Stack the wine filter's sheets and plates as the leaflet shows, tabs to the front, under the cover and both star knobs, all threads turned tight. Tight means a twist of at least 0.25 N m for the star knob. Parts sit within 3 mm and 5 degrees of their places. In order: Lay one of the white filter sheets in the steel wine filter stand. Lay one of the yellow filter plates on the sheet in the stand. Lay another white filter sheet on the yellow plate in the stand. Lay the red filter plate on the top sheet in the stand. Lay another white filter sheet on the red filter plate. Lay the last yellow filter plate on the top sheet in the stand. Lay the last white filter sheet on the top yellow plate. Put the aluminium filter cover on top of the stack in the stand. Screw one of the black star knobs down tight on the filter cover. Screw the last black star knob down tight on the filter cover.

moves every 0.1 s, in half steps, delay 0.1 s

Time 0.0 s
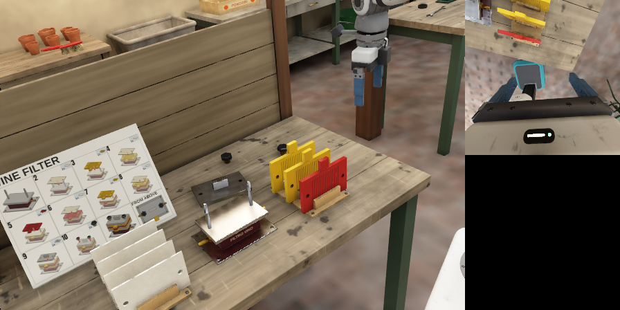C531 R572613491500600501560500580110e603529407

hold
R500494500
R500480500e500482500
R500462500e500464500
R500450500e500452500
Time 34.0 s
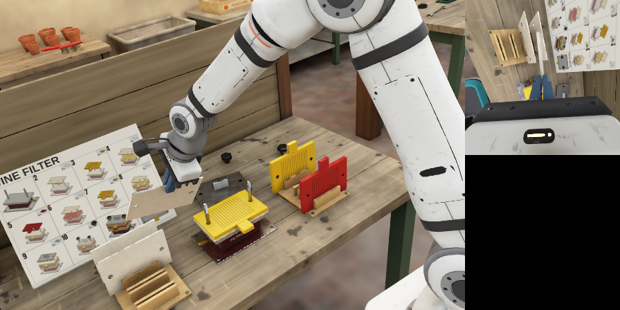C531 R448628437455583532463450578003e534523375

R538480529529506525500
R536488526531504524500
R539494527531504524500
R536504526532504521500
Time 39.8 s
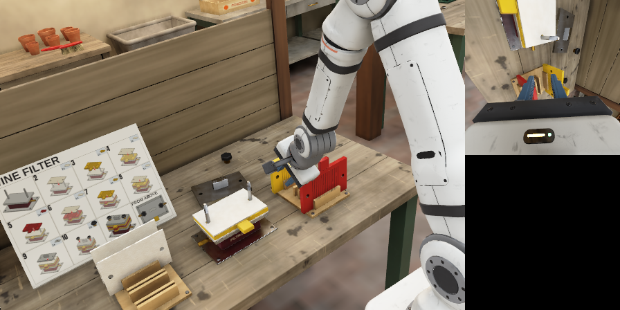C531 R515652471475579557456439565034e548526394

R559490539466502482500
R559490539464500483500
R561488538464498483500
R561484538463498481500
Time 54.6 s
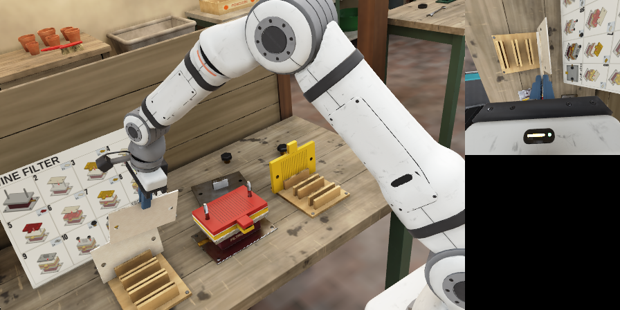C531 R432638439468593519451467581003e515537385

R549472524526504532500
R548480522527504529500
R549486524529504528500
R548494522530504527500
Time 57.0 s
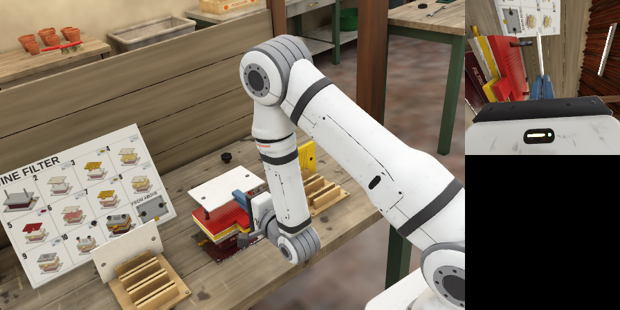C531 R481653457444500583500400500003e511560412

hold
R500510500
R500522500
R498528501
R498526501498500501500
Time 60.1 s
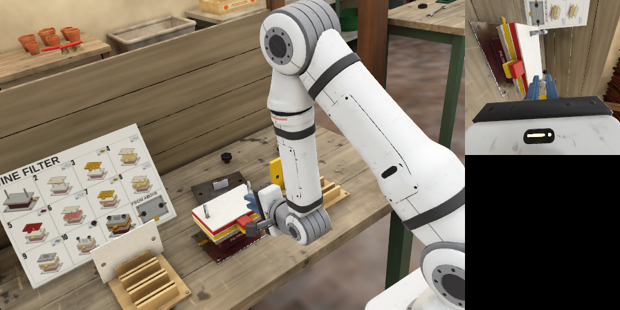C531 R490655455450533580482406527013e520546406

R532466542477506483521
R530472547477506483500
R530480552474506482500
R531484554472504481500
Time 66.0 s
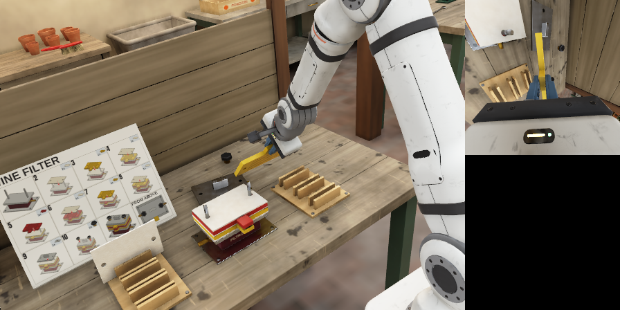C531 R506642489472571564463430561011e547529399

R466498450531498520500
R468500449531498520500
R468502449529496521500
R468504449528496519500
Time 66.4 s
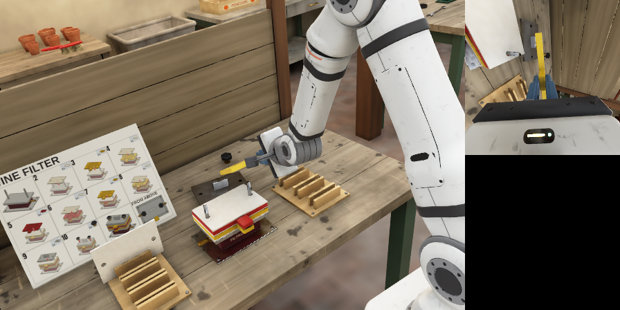C531 R499642478463551578473414544011e543529396

R468506449528494519500
R469512446528494519500
R469516446528494519500
R467522447526492520500
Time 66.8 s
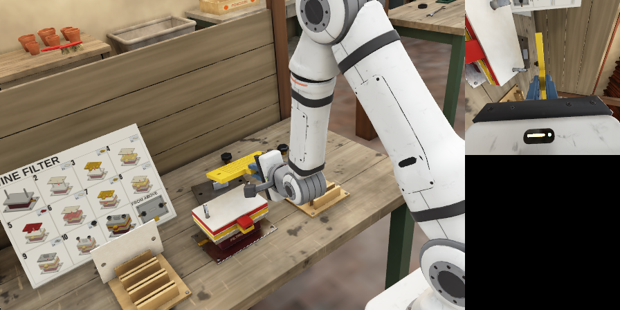C531 R493644467454530584484405525011e534535401

R467526447526490518500
R470528448526490518500
R475528452525492516500
R481522465518492513500
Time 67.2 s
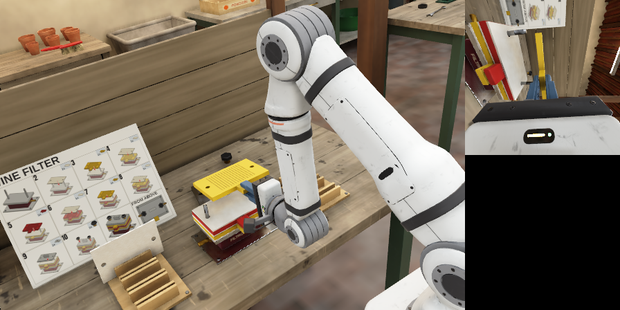C531 R487650457447509584495400507011e519549408

R488514477512494510500
hold
R498500496
hold
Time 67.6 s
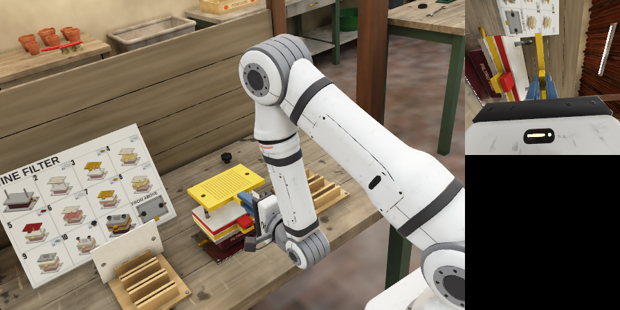C531 R485652452444500583500400501011e510560412

hold
hold
R502510499503500501500
R501522497
R500530500
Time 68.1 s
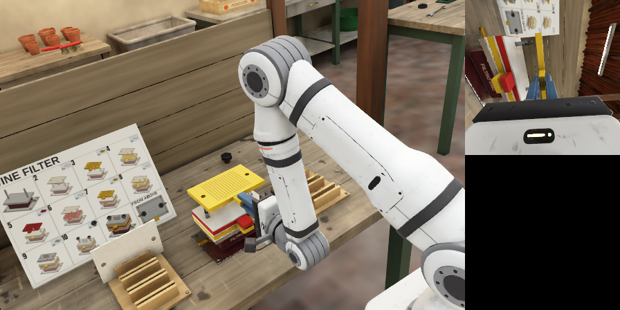C531 R485654452444500583500400500011e510561412

R498528501
R500528500495500496500
R500530500486500491500
R500524500486500491500
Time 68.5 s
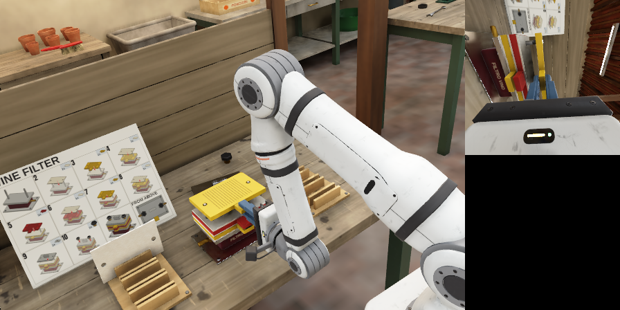C531 R485660452444503583498400502011e507567414

R500518500
R500510500
R498504501500500500500
hold
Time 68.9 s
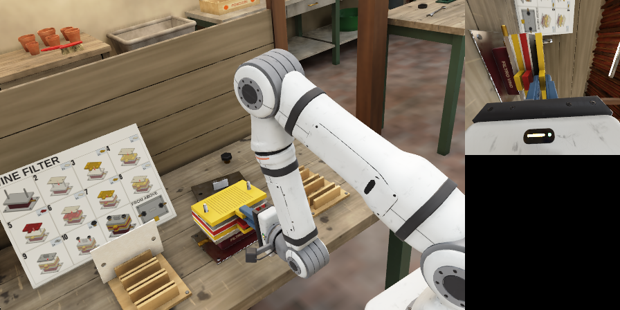C531 R485663452444509583495400507011e508567414

hold
hold
R500500500500500500510
R500500500500500500508
hold
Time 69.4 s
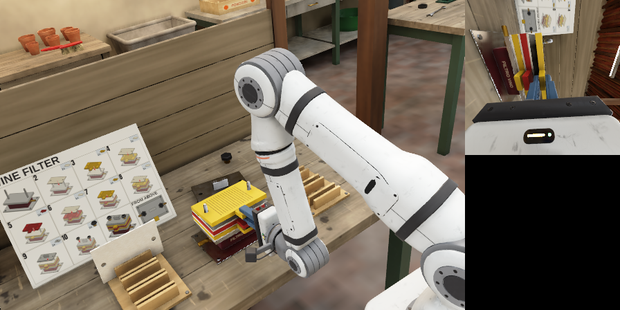C531 R485663452444510582495400508011e508566414

hold
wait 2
R497498499
R494498492
R486498482
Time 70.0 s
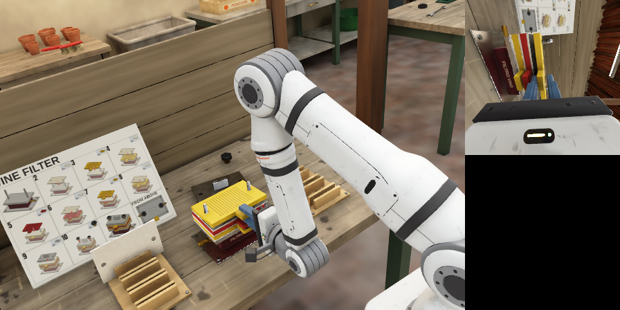C531 R484663452444509582495400508019e507566414

R478500471
R472494465498500501500
R470484466496500500500
R476464476487500500500
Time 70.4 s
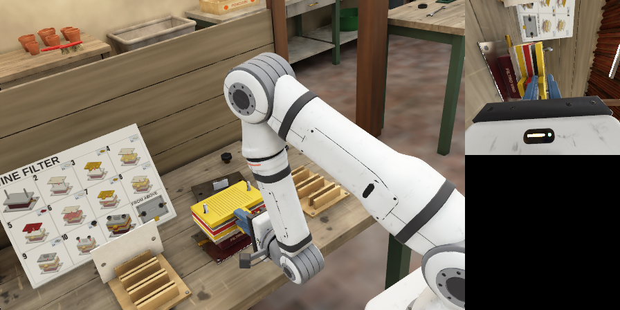C531 R480663447444510582495400508020e503566408

R483440489475500500500
R487422498469500501500
R484418500467500502500
R478426501467498502500
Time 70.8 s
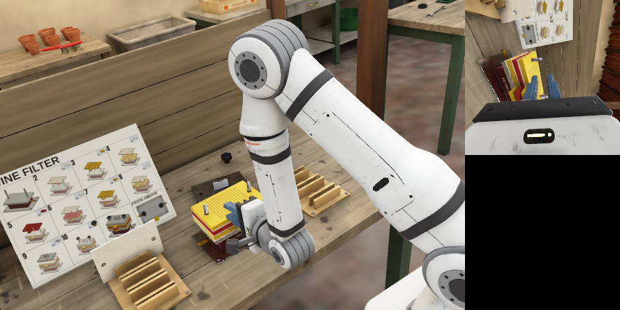C531 R476652444444521580495403522019e510547397

R472432503469496501500
R469440505470494500507
R462448505470494498500
R454456504469494494500
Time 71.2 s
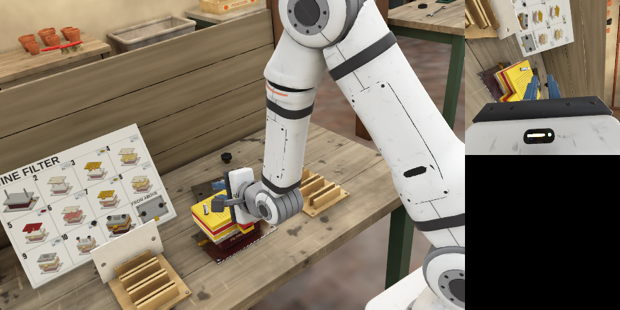C531 R471638445442537573495410542019e528529384

R452462503470492491500
R449468502469492489500
R445476502470492487500
R442484502470490482500
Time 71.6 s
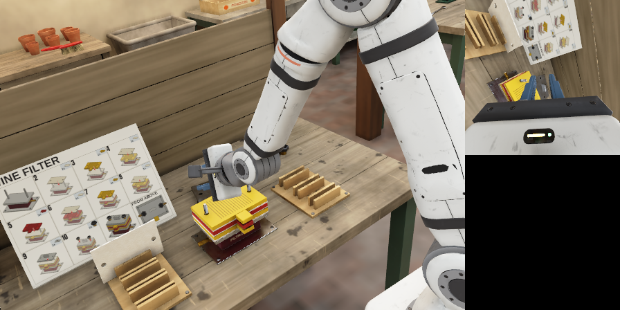C531 R462630446441554560489421560026e537523376

R439492501469490480500
R436500500470490478500
R434508499471490475500
R432514496471490472500
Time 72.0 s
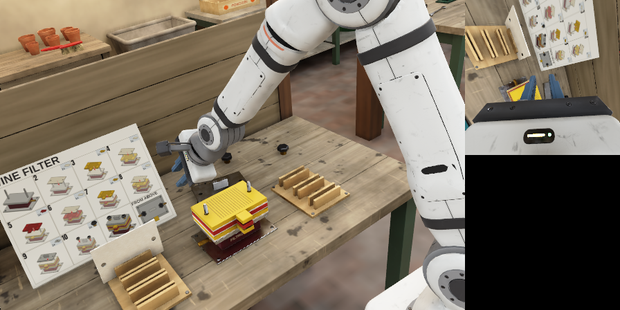C531 R450628446446572543475437574026e535524378

R434518495471490472500
R434526495472492469500
R434532495474492468500
R433538493476492468500
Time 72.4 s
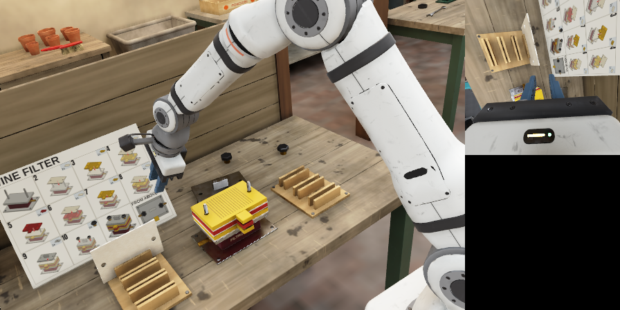C531 R436632445460589524459459582026e523531384

R432544491479492468500
R432550491480492467500
R432554491483494468500
R438552490488494473500
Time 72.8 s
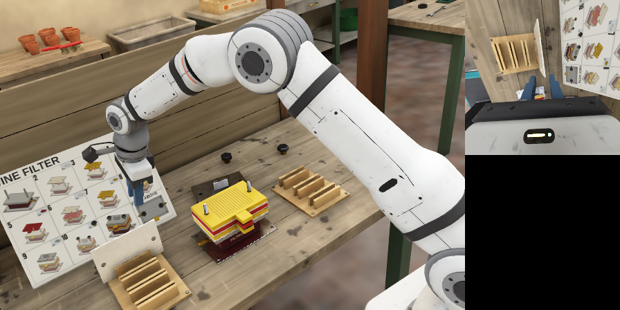C531 R422640444481598508448483584026e505548392

R448546492491496480500
R461534491494498485500
R477524494497498490500
R489514497
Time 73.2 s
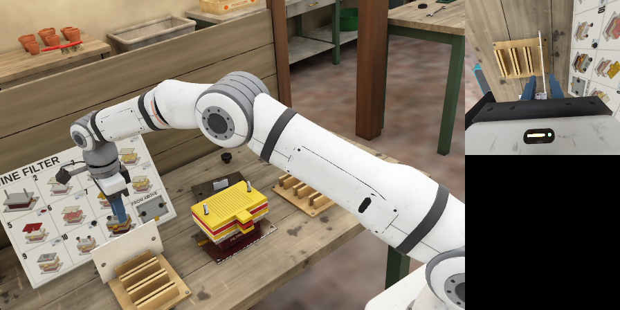C531 R411650442498600501444498583026e491570396

R496504497
R500500500500500500500
hold
R500500500
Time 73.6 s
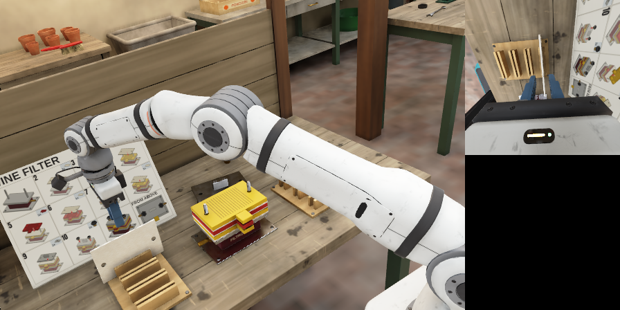C531 R410652441500600500444500583026e489573396

R500502500
R500524500
R501550502
R501560502
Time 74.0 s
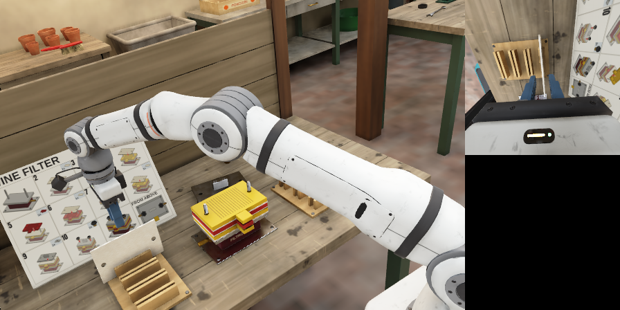C531 R410653441500600500444500583026e489574396

R501554502
R502540499
R502528499
R500512500
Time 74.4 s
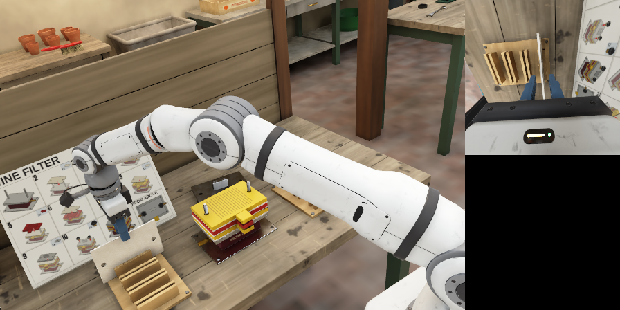C531 R410664442500600500444500583026e487578397

hold
hold
R500500500500500500474
hold
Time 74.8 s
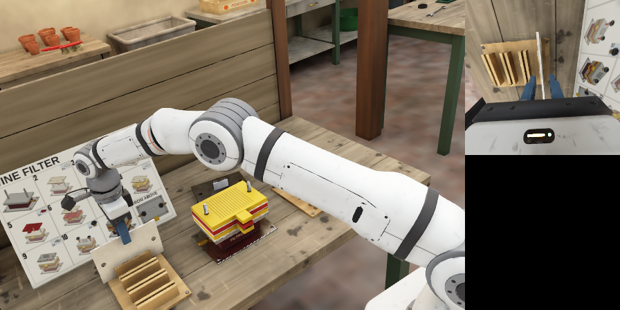C531 R410666442500600500444500583026e487579397

hold
hold
hold
hold
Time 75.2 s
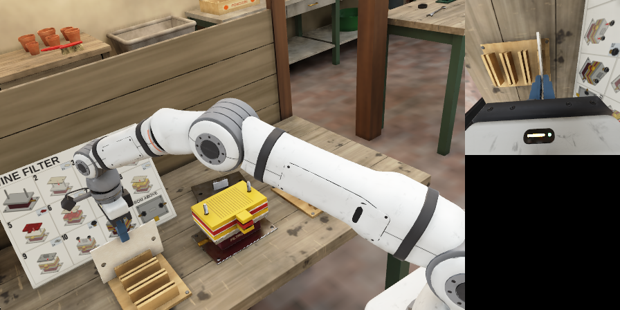C531 R410666442500600500444500583003e487579398

R500490500
R500472500
R503450501501500502500
R507430505502500504500
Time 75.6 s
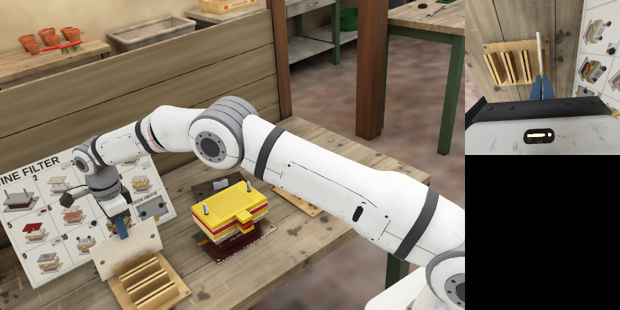C531 R410663442500600500444500583003e487578397

R516430512503502510500
R529450521508502519500
R541472526514502526500
R551480527519502531500
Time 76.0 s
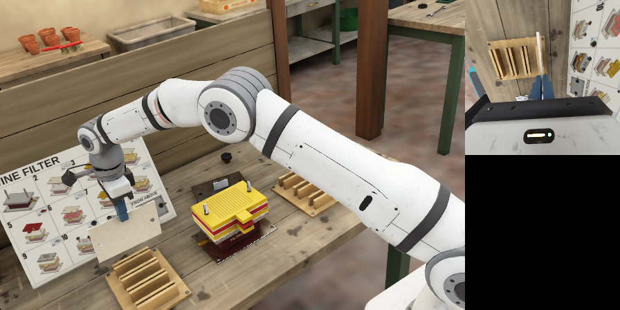C531 R414651444491599504445491583003e493566396

R554480525521502532500
R553482524523502531500
R553482519524502532500
R553484519526502532500
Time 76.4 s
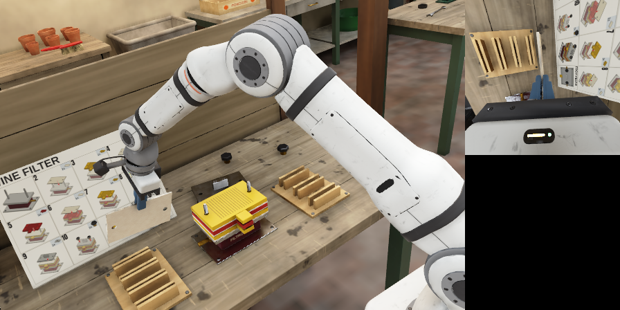C531 R425648449469593519450467580003e507547393

R554484516528502531500
R553486515529504528500
R557488513530504527500
R558490510532504526500
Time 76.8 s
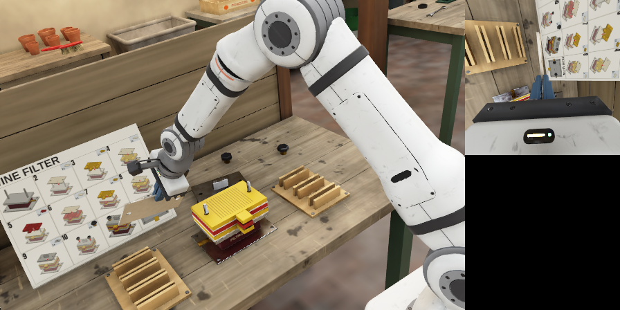C531 R436645453451579537462443573003e518537389

R558492510531504524500
R558494512531506524500
R557496508532506521500
R560500506533506519500
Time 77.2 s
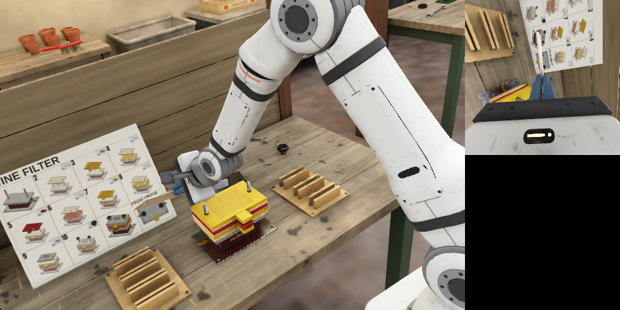C531 R447643454441560554475423559003e524533388

R560502506534506518500
R560506506534506516500
R560510506534508513500
R562514505534508513500
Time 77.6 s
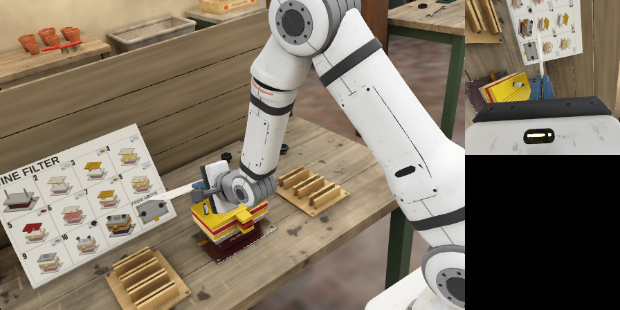C531 R460644456437539567487409540003e523535391

R561520504533510512500
R560526506535510511500
R558528507534510509500
R557530508533510507500
